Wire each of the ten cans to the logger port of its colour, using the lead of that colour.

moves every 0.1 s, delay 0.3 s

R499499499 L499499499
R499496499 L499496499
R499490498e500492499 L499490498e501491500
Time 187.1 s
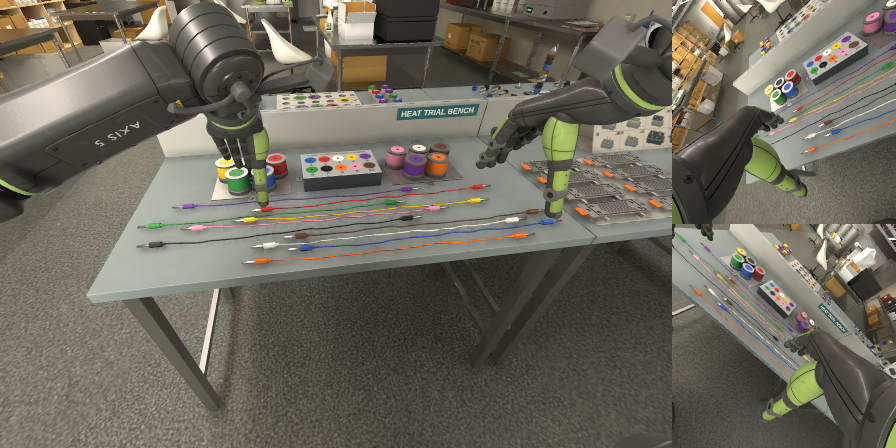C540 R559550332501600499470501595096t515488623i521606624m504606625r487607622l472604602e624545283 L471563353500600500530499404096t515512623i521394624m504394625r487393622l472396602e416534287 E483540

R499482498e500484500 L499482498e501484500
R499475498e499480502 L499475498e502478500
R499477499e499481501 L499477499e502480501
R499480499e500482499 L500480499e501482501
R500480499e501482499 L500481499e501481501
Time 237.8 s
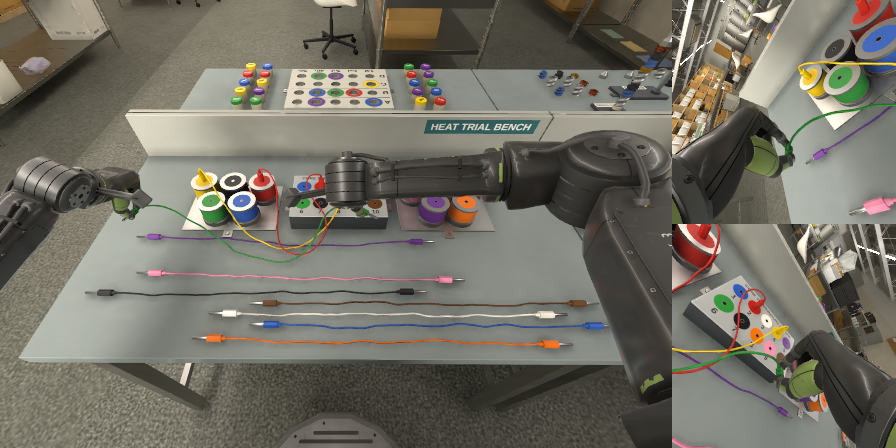C550 R511616361520598508498492600002t514535624i516559626m507545563r490543556l478542551e576554313 L395616361480598508499508400004t515468624i516444625m507455563r490458556l478458551e382585261 E500550

R476487505501501519500e499504500 L525487505500500482500
R476488506501501519500 L523488506500500482500
R477490507500501518500 L522488507500499482500
R479493508500500518500 L522491508500499482500
R481495509500500518500 L521493509500499482500
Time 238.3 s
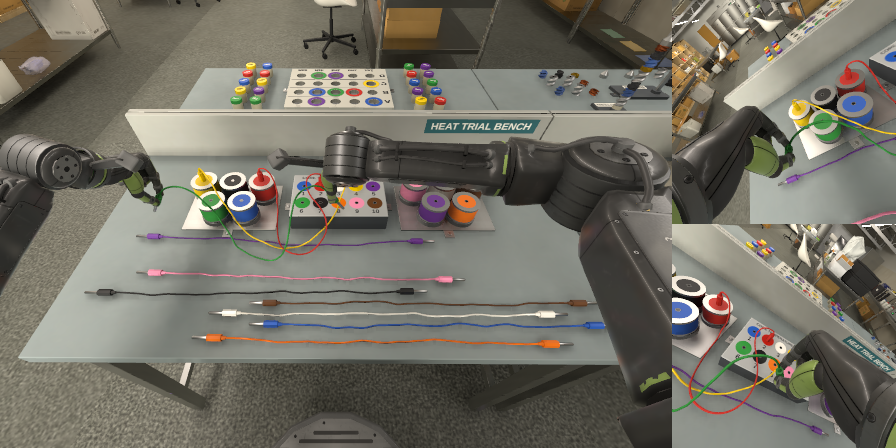C550 R496609364486599508503492600002t514535624i516559626m507545563r490543556l478542551e576557312 L410609364514599508503508400004t515468624i516444625m507455563r490458556l478458551e386588266 E500550

R484501512500501518500 L519497512500499482500
R486506515500501519500 L516501514501499482500
R489511517500501518500t502511497i502488496e498520496 L512505516501500483500
R493514517501501515500t502513496i502486495e497519496 L509508517500500486500
R496515515501501511500t502516495i503484494e495517497 L506511516500499490500
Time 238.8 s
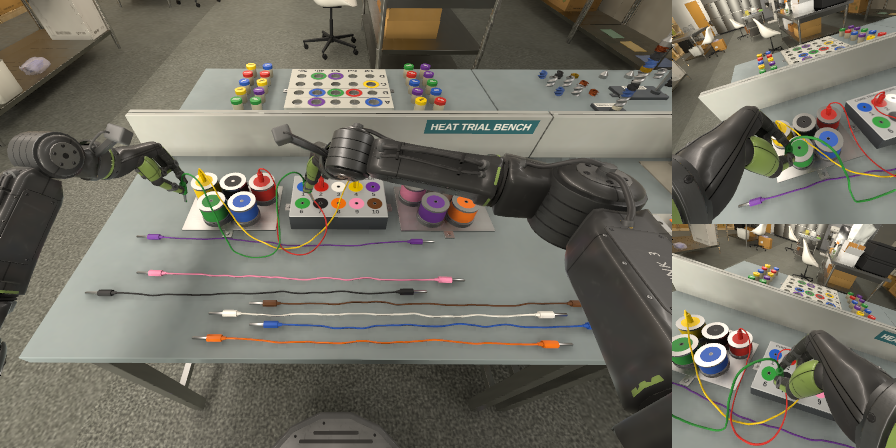C550 R484608371454588507507495600002t514535624i516559626m507545563r490543556l478542551e576565311 L421607370547588509507506400004t514468624i516444625m507455563r490458556l478458551e392592271 E500550

R499515512500501507500t503518494i503482493 L504513512500499494500
R500508506t502511496i502489496 L502507506500500497500
R500501501501500501500t503510497i502490497
hold
Rt502511497 L501499498
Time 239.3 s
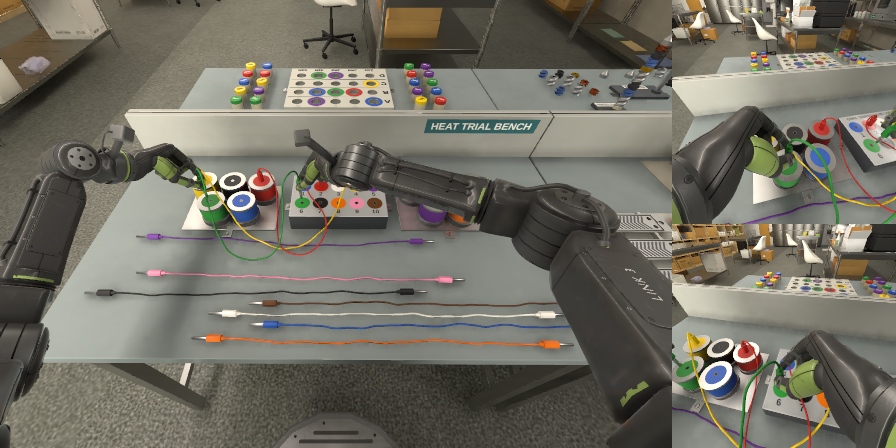C550 R481615378439579508509497600002t513535624i516558626m507545563r490543556l478542551e574573309 L424612378561579508509504400004t514468624i516444625m507455563r490458556l478458551e398595276 E500550

hold
hold
hold
hold
R503502499499500501500 L501501500
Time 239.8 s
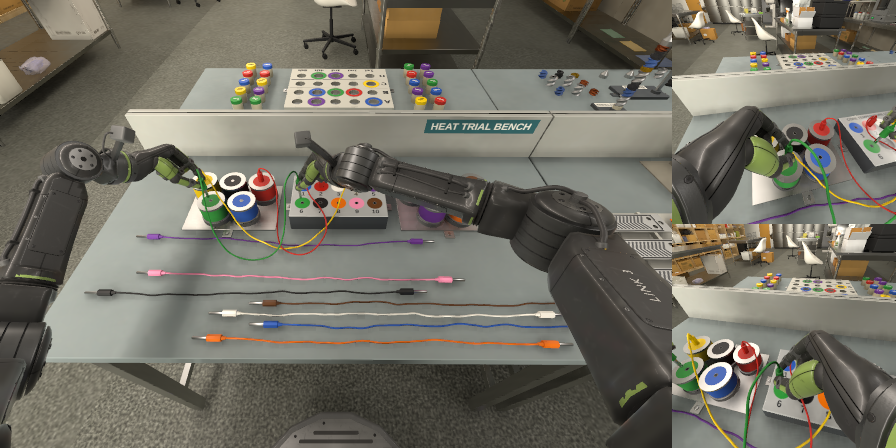C550 R481615378439579508509496600002t514534624i516558626m507545563r490543556l478542551e574573309 L424612378561579509509504400004t514468624i516444625m507455563r490458556l478458551e398595276 E500550

R504506499498500501500 L502503500
R504507500 L502504500
R502506499 L501504499
R501505499 L501503499
R500504499 L501502499
R501504498 L501503499
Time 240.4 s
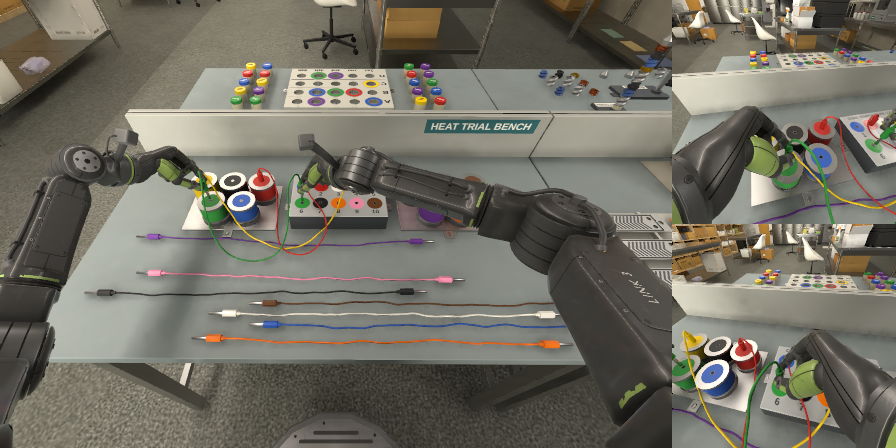C550 R481618379438578507509498600002t514534624i516558626m507545563r490543556l478542551e574574309 L424614379561579509509504400004t514468624i516444625m507455563r490458556l478458551e399596276 E500550

R501504498 L501504499
R501502499 L501503499
hold
hold
hold
